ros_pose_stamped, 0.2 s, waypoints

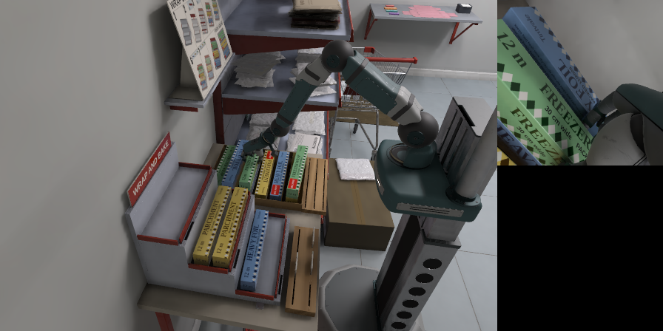R 617 -169 941, 0 -23 -97, 100 -1 0, 25, tips 15 21 124, 15 79 125, 6 43 73. Base. Camera 407 986 1845, 15 -77 -62, -98 -19 -1
pose: {position: {x: 0.6165, y: -0.1692, z: 0.9409}, orientation: {x: 0.706, y: 0.699, z: -0.080, w: 0.081}}
gripper: {position: 0.0250}
thumb: {thumb_x: 0.0153, thumb_y: 0.0213, thumb_z: 0.1242}
index: {index_x: 0.0153, index_y: 0.0790, index_z: 0.1252}
middle: {middle_x: 0.0065, middle_y: 0.0435, middle_z: 0.0727}
base: {forward: 0.0000, left: 0.0000, turn_left: 0.000}

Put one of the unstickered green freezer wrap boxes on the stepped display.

pose: {position: {x: 0.6166, y: -0.1692, z: 0.9528}, orientation: {x: 0.705, y: 0.700, z: -0.079, w: 0.080}}
gripper: {position: 0.0093}
thumb: {thumb_x: 0.0163, thumb_y: 0.0335, thumb_z: 0.1215}
index: {index_x: 0.0160, index_y: 0.0670, index_z: 0.1234}
middle: {middle_x: 0.0065, middle_y: 0.0435, middle_z: 0.0697}
